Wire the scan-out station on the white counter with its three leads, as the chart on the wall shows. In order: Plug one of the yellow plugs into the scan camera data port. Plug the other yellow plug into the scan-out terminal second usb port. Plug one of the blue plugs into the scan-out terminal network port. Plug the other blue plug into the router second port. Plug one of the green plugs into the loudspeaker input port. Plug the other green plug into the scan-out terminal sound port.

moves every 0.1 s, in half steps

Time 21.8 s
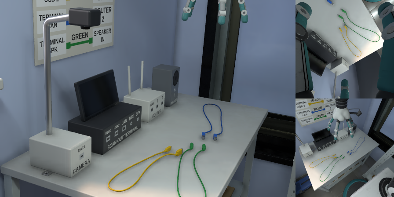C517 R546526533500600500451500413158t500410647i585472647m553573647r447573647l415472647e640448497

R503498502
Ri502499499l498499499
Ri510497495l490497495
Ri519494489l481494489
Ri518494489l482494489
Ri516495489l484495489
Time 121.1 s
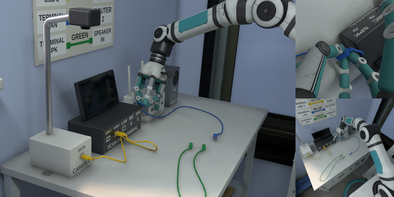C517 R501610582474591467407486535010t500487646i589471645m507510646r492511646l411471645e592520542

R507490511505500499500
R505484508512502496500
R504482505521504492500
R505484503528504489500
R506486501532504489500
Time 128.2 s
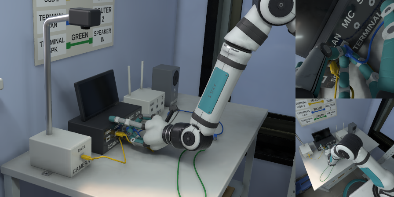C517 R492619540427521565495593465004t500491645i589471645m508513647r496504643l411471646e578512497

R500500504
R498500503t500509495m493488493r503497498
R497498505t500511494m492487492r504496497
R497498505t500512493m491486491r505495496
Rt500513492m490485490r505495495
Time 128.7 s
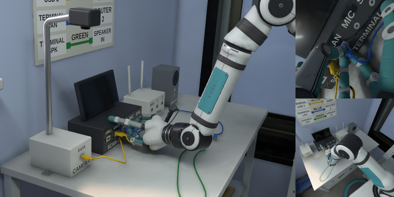C517 R491619541427521565495593465003t500492645i589471645m508513647r496504643l411471646e578513497

hold
hold
R494498506t500519486i501500499m487480485r509490491l499500499
R490498508t500522483m485477482r511487488
R488498512
R488496512i499500500
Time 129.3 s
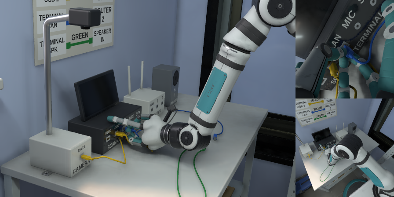C517 R490619541427521565496593465002t500493644i590471645m507513647r495503642l410471645e578513497

R486496512
R484496516
R481494519
R479494520
hold
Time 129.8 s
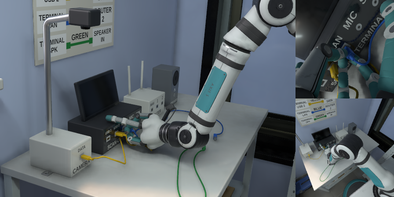C517 R489619542427522564496593464002t500495642i588471645m506515648r494502642l410471645e578513498

hold
hold
hold
hold
R486496515498504499500
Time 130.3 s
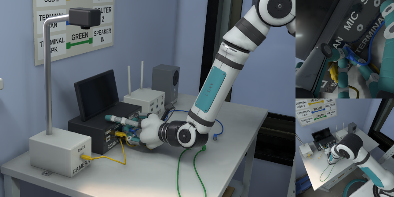C517 R489619542426522564497593465002t500495642i588471645m506515648r494502643l410471645e578513499

R485494514497504498500
R485494514498502496500
R484494516498502496500
R484494516498504499500
R484494516498504499500
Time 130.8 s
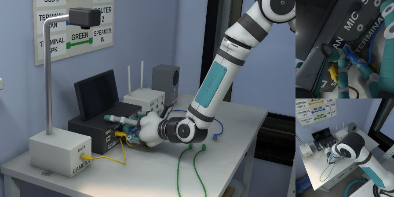C517 R488619542427527563501593463002t500496642i588471645m506515648r494502643l410471645e579511499

hold
hold
hold
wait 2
R496496507
R504496500t500517487i501500500m486475482r512489489
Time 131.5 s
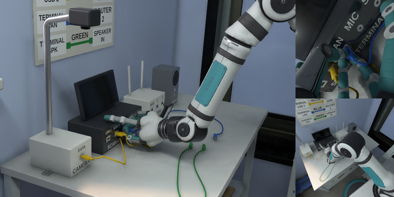C517 R489619542427527563502593462003t500496642i588471645m506516648r493503643l410471645e580510499

R505498499t500510493i507498497m490480487r509494493l495498497
Rt500497500i515495491m498491494r501504499l484495491
R504498500t500487504i518494489m504499498r496511503l483495489
Rt500486504i515495489m505501498r495513504l485495489
Rt500487504i511497491m506500499r494514505l494498495
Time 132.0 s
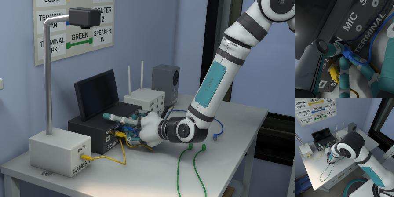C517 R489619542428527564501592462017t500483646i609464633m509516646r492511644l394466635e579510498

Rt500495502m505499500r494511504
Rt500500501i502499498m504499500r494509503l496499496
Rt500502500i505499496m503499500r495507503l496499496
R506502501m502499500l496499496
R511506504i504499496r496504502l494498494
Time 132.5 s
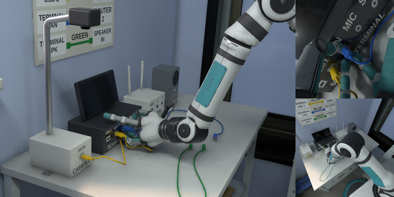C517 R490619542428527564501592462025t500481647i611464631m513516646r488519648l392465633e580510498

R510506503i503499497m501499500r497502501
Ri503499497l496499496
Rm501500501r499499500l496499496
Rr500499500
Rr501498500
R513498498m500501501
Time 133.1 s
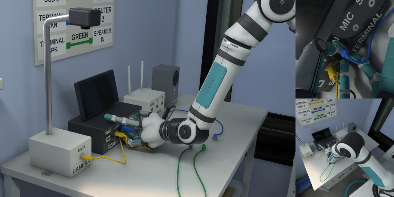C517 R490620542428527564501592462023t500481647i612464630m512514646r487518648l390464632e579511498

R523498493500500500500i502499498m500502501r501498499
R540496484r502498499
R554494476r502498499
R568490468i500500499
R581482467
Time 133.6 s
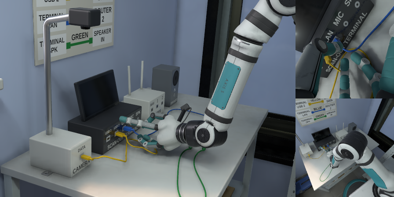C517 R504619536428527564501592462023t500481647i612464630m512516647r489516647l390464632e582506495

R584464473
R581450486
R572438504496504502500i502499498m499500499
R561432518492508505500i502499498
R548442522486516512500
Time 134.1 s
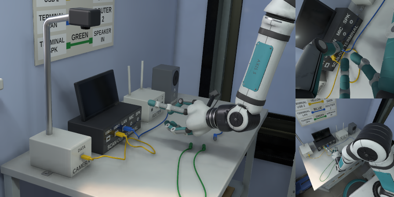C517 R524604536430528565497591458022t500481647i608465633m511516647r489516647l390464632e597491493

R536458522476526521500i504499496
R525476517470534526500
R521488512466538533500
R517494510464542537500
R517496510464542537500
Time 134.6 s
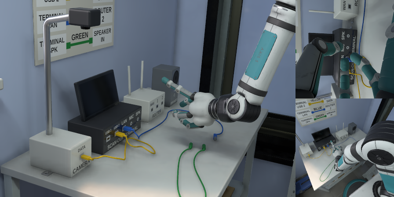C517 R530600540446532578455567441022t500481647i609465633m511516646r489516647l390465632e604486491

R517496510466542538500
R517496510467544539500
R515496509469544540500
R515496509470544538500
R514496511470544538500
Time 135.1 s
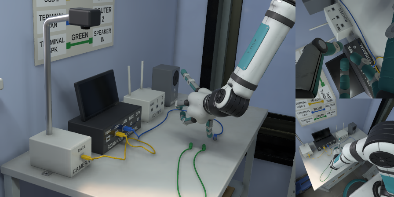C517 R535599542467541585415525454022t500481647i609465633m511516646r489516647l390465632e605485490

R514496511472544539500
R515496509474546540500
R515494509475546541500
R514494511476546539500
R514496511476548539500
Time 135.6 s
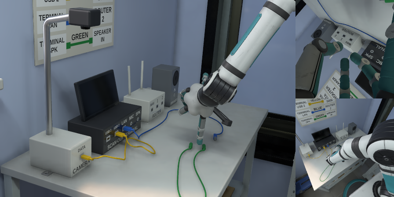C517 R539599545486552584402481496022t500481647i609465633m511516646r489516647l390465632e607484492

R514496511476548539500
R515496509479548539500
R515496509479550539500
R514496511480550537500
R514494511482550538500
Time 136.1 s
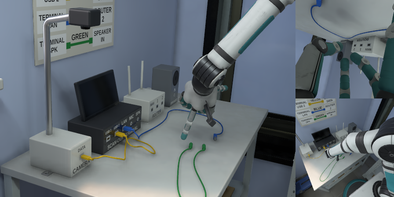C517 R542599547502566575425452545022t500481647i609465633m511516646r489516647l390465632e610483495

R516496512483552536500
R514496511481554535500
R514496511482554534500
R514494511485554533500
R514496511485554533500
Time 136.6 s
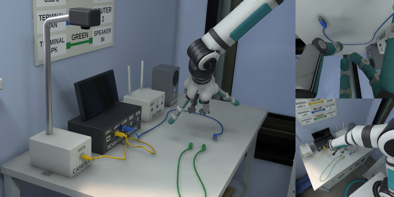C517 R546599550513580559477444580022t500481647i609465633m511516646r489516647l390465632e613481498

R516496512485556533500
R516496512486556531500
R514496511485556528500
R515496509485558528500
R516496512486558527500
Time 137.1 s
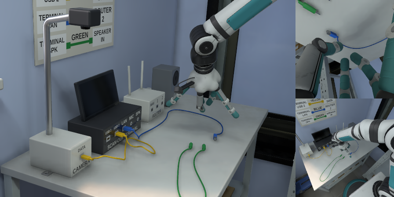C517 R550598552515591539538458582022t500481647i609465633m511516646r489516647l390465632e617480502

R516496512486558524500
R516496512486560524500
R516496512486560524500
R517496510485560521500
R517498510486562520500
